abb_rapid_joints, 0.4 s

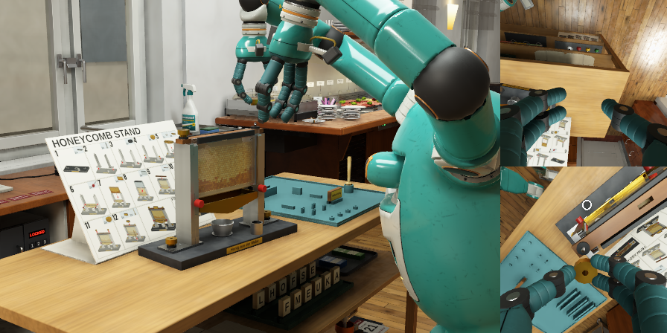R joints 127 65 -78 87 -62 109 -144, 451 -196 344, -1 -2 -100, 95 30 -1, 15, tips 0 -17 145, 12 15 146, -12 16 146. L joints 113 97 -55 109 -62 106 110, 376 324 365, 26 -10 -96, 44 90 3, 38, tips 0 28 146, 12 -27 146, -12 -27 147. Torso joints 467. Base. Camera 319 1374 480, 9 -98 -19, -100 -9 0
T_ROB_R: MoveAbsJ [127.0,65.3,-77.6,86.6,-61.6,109.3,-143.9], vmax, fine, tool0;
T_ROB_R: g_MoveTo 15.3;
T_ROB_R: Set_thumb [0.0,-16.8,144.6];
T_ROB_R: Set_index [11.5,15.5,146.4];
T_ROB_R: Set_middle [-11.5,15.7,146.1];
T_ROB_L: MoveAbsJ [113.3,97.4,-55.0,108.7,-62.5,106.2,110.1], vmax, fine, tool0;
T_ROB_L: g_MoveTo 37.9;
T_ROB_L: Set_thumb [0.0,28.3,145.7];
T_ROB_L: Set_index [11.5,-26.8,146.5];
T_ROB_L: Set_middle [-11.5,-26.6,146.7];
Set_torso [466.7];
Set_base [0.0,0.0,0.0];

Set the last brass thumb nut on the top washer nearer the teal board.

T_ROB_R: MoveAbsJ [126.5,65.6,-77.5,88.3,-61.5,108.3,-142.7], vmax, fine, tool0;
T_ROB_R: g_MoveTo 0.3;
T_ROB_R: Set_thumb [0.0,-0.7,137.6];
T_ROB_R: Set_index [11.5,1.5,141.2];
T_ROB_R: Set_middle [-11.5,2.7,141.1];
T_ROB_L: g_MoveTo 38.0;
T_ROB_L: Set_thumb [0.0,28.4,145.7];
T_ROB_L: Set_index [11.5,-26.9,146.4];
T_ROB_L: Set_middle [-11.5,-26.6,146.9];
Set_base [-0.1,-0.1,0.0];
